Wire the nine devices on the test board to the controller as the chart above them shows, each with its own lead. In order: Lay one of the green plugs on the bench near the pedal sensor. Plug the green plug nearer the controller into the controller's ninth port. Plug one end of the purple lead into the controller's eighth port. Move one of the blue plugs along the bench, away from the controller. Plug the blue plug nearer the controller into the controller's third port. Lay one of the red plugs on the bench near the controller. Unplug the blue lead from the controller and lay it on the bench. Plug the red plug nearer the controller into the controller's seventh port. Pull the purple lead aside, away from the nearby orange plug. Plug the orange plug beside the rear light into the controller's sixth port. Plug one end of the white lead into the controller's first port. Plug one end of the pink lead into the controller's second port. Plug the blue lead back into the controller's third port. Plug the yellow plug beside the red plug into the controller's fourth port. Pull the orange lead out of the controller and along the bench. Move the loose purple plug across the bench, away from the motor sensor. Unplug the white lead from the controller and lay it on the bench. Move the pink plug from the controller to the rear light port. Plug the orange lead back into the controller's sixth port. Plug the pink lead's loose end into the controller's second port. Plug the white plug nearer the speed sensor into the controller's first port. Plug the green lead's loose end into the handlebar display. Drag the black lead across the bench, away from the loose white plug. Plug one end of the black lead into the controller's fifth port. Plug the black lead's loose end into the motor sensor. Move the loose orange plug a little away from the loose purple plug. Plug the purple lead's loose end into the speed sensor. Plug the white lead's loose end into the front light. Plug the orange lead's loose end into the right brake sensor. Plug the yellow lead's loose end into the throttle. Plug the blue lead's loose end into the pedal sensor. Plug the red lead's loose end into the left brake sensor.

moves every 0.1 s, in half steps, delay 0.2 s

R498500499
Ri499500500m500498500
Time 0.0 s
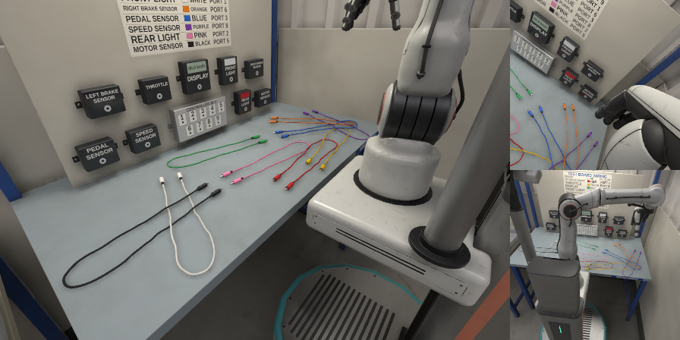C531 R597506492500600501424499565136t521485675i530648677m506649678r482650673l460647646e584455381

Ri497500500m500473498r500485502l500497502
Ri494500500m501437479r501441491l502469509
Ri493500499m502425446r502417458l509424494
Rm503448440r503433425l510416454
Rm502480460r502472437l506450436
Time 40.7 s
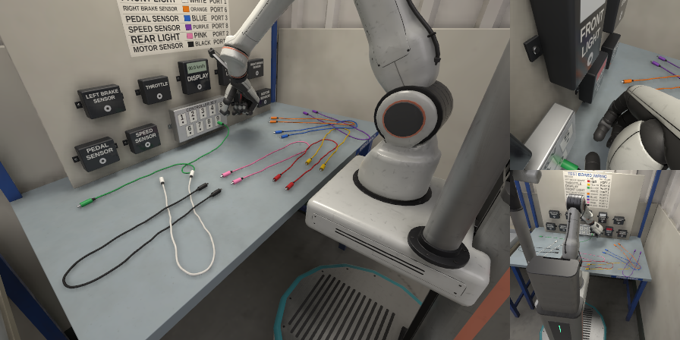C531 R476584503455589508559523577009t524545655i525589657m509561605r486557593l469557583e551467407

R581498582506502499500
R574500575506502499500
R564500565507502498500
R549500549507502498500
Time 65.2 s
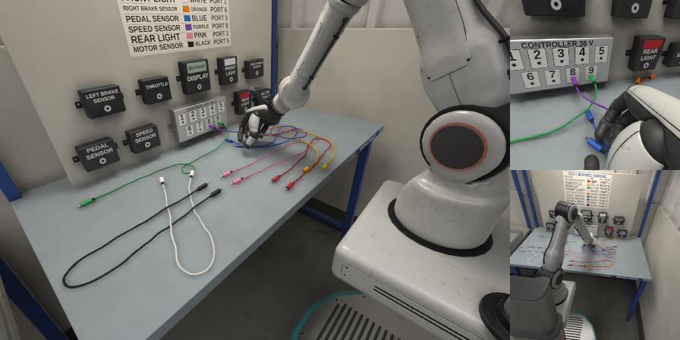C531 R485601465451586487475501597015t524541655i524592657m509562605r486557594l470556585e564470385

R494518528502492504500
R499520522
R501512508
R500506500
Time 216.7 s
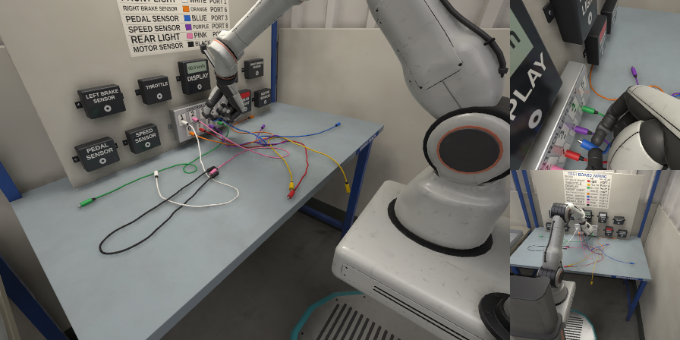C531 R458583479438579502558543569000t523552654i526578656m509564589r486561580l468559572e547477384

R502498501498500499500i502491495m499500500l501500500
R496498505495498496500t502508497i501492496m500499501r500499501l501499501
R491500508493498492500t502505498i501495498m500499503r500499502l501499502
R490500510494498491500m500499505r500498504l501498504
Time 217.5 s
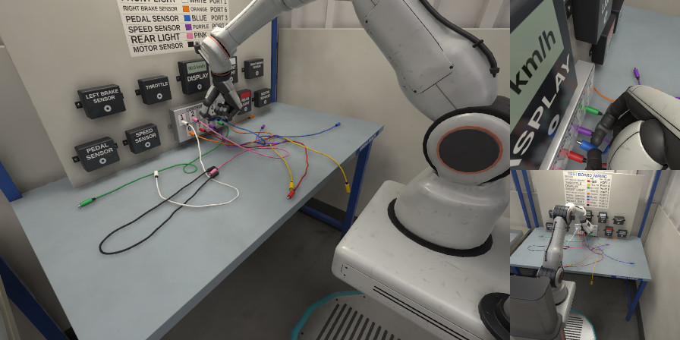C531 R455583481444583496560544567000t524551655i526578658m509563594r486559584l469557576e544482388

R494498505i501493496
R496498505t502508497
R496498505i502492495m500500499r500501499l501500499
R498496503t503509496i502491495m500501498r499501498l500501498
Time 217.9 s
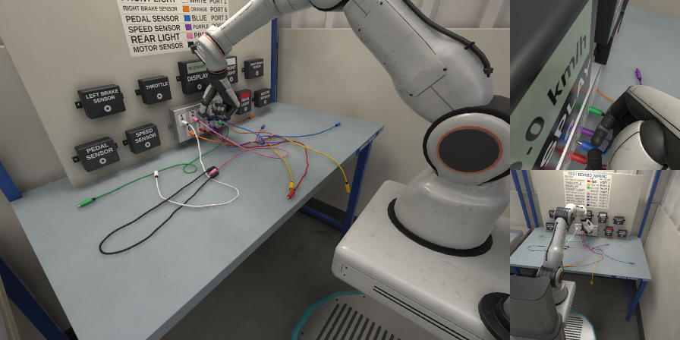C531 R454584482447584493561543567000t523552655i526578657m509562595r486558585l469557577e541486390

R495496504
Rt503510496i502490495m500500499
Ri502489494
Rt503511495
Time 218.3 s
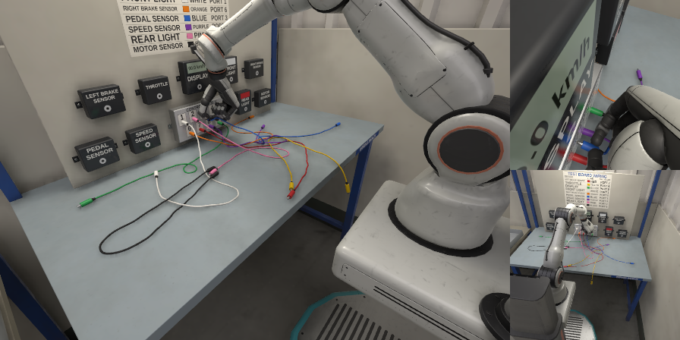C531 R453584483447584494561544567000t523552655i526578657m509563594r485559583l469558575e541487391

Rt503512495m500500501l501499501
Ri502488493r500500501
R501496498t503513494i502487493
R504496498i502486492l501500500
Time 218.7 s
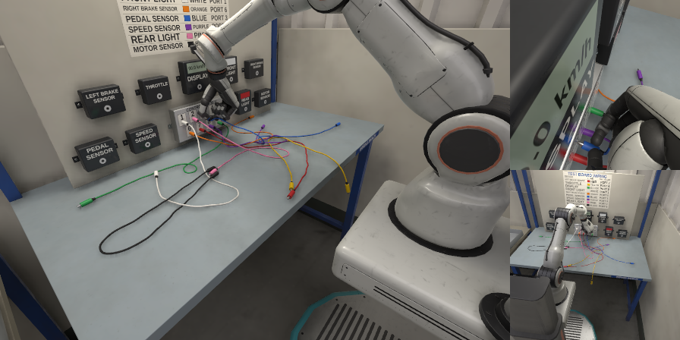C531 R453584483447584494561544567000t523552655i526578658m509563594r485559583l469558576e541487391

R504496498t504514493i503486492r500500499
R504494501t503515493m500500499r500501498l501501499
R500494503t503512494i503488493m500501497r500501497l500501497
R496496505t502510495i501490494m500501496r500501497
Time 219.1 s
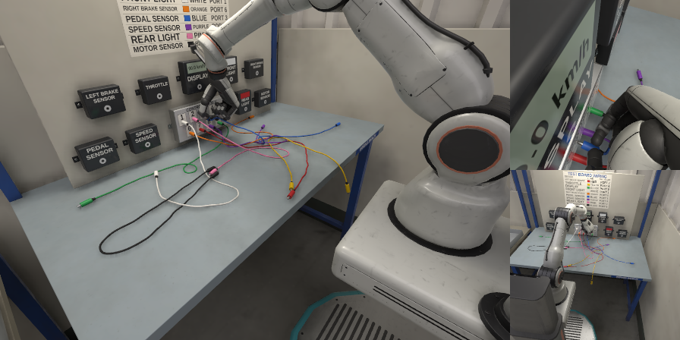C531 R454583483446584494561543567000t523552655i527578658m509563594r486559584l469558576e541487390

R496498505t502512494i501488493m500501497r500501497l500501498
R498496503500500500500t502514493i501486492m500500498
R498496503t503516492i502484491
Rt504518491i503483489
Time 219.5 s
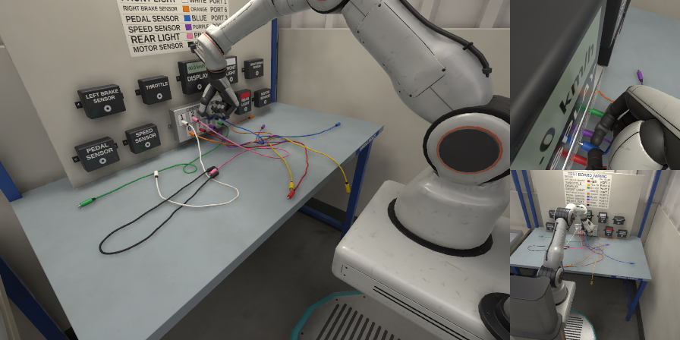C531 R453583483447584493561543567000t523552655i527578658m509564590r486560580l469559573e541487391

Rt505519490i504481488
hold
Rt504520490i500480488
Rt505520489i502480487
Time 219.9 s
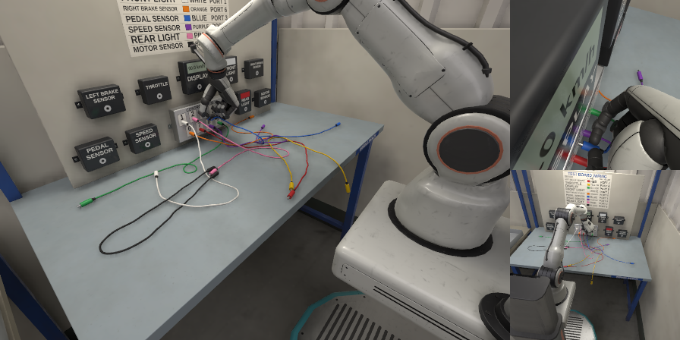C531 R453583484447584493561544566000t522553655i529578658m509564589r486561580l469559573e541488391

Rt505521489i503479487
Rt505517491i502482489
R499496502t504515493i501485491r499501499l500500499
R499494504t503513494i500487493
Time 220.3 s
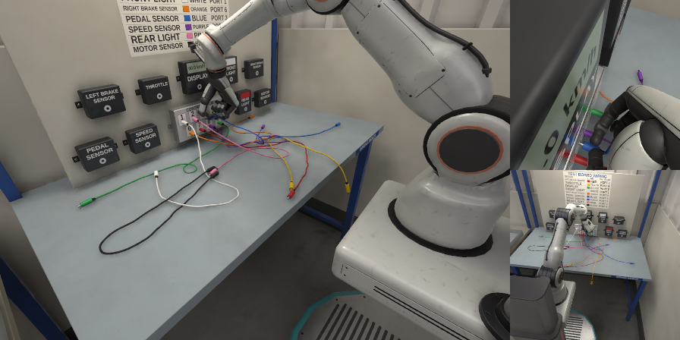C531 R453583483447584493561544567000t522553655i528578658m509564589r486561580l469559573e540488391

R500492503t504511495i501488494
R500494503i502489494l501500500
R500492503t504510495i502490494
Rt504509496
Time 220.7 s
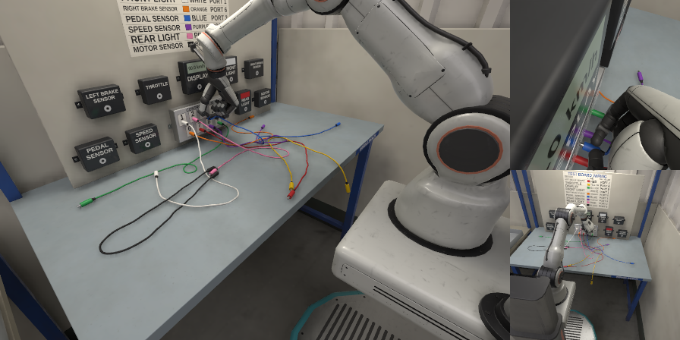C531 R453582484447584493561544567000t521552655i526578658m509564589r485561579l468559572e540488391

hold
Ri502491495
hold
Rt504508496
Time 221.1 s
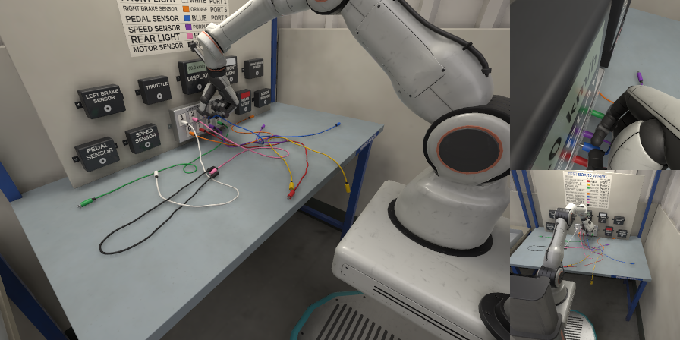C531 R453582484447584493561544567000t521552655i526578658m509564589r485561579l468560572e541488391

Rt504513494i502487492m500500501r500499501l501499501
Rt505520490i504481488r500499502l501499502
R500496503t506522488i505479486r500500501l501500501
R499496504r500501499
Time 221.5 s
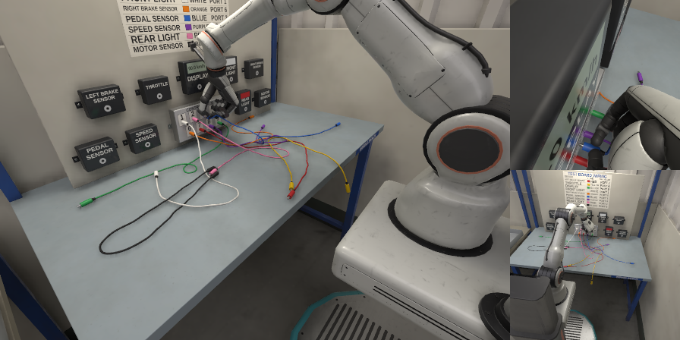C531 R453582484447584493561544567000t521552655i526578658m509564590r485560580l469559573e541488391

Rm500500499l500501499
R496494505
R495494506500502500500
R491494508
R491494508
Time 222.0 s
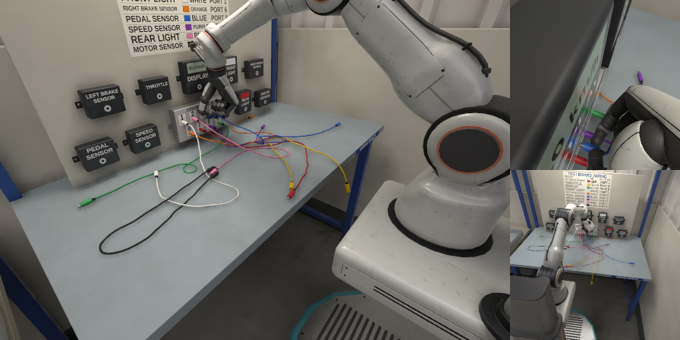C531 R453582484447584493561544567000t521553655i526578658m509564589r485561580l468560572e540488391

R491494508
R491496508500502500500
R491496508
R491494508
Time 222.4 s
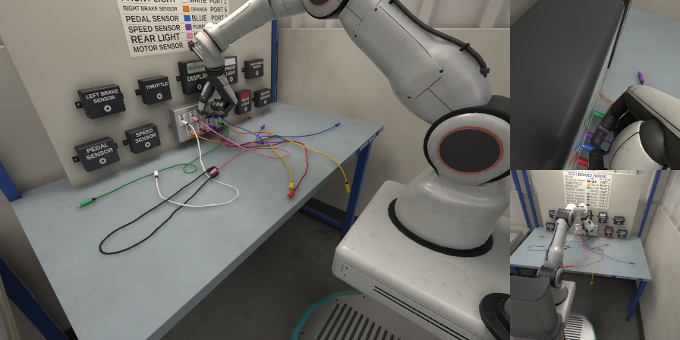C531 R452582485447585493561543566000t521553655i526578658m509564589r485561580l468560572e539490392

R488494509
R487494510500502500500
R490496510
R494496508502498501500
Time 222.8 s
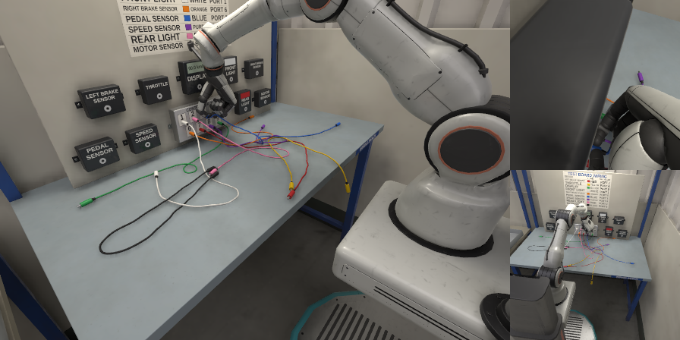C531 R451582485447585494562544565000t520553655i526578658m509564589r485561580l468560572e539491393

R498496506
R499496504502498501500
hold
hold
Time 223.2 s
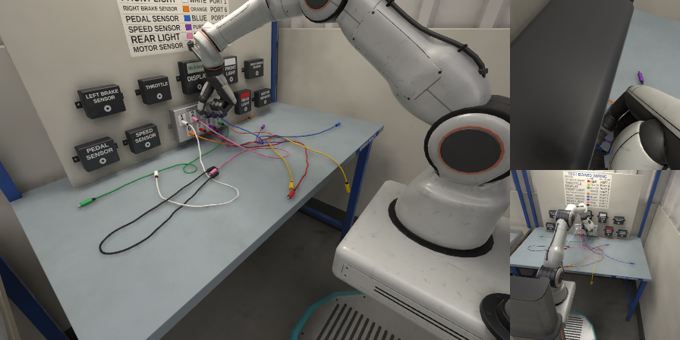C531 R451582485447585494562544565000t519553655i526578658m509564589r485561580l468560572e539491393

R500496503t507520490i504480487
R502496501502498501500t507517492i504483489
R503496500t506515493i503485491
R506496499t506513494i503486492
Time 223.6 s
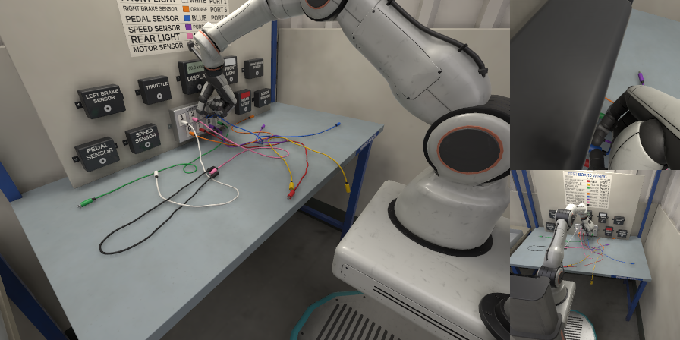C531 R451582485447585494562543566000t520553655i526578658m509564589r485561580l468560572e539490392

Rt505512495i502487493
Rt505511495i502488493
Ri502489493
Ri502489494
Rt504510495i502490494
R503498500
hold
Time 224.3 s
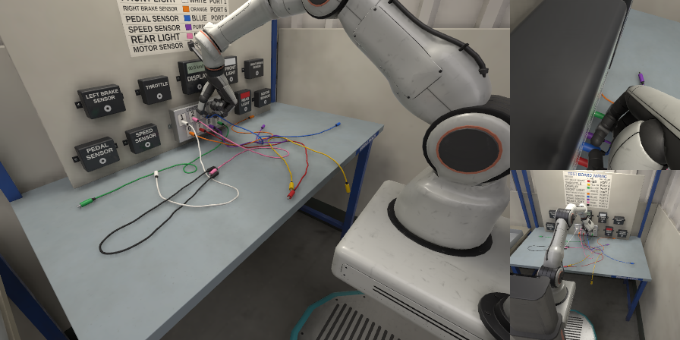C531 R452582485447585494561543566000t521552655i526578658m509564589r485561580l468560572e539489392

hold
R504498498
Rt504510496
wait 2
Rt504509496i502492495m500500501r500500501l501499501
Rt503503498i500499497m500497505r500498506l502498505
Rt502496499i499507498m500497510r501495508l502497509
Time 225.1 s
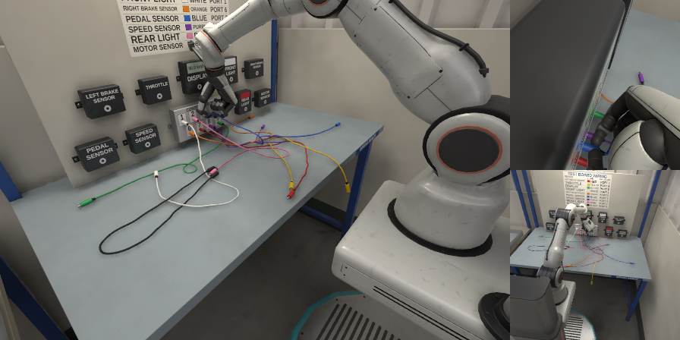C531 R452582485447585494561543566000t522552655i526577658m509564589r485561580l468560572e540489392

Rt502494500i499510499m500498509r500498506l501497509
Rt501493500i499509500
Rt501497500m499500503r500500503
Ri500501500m499500503r500500503l501500502
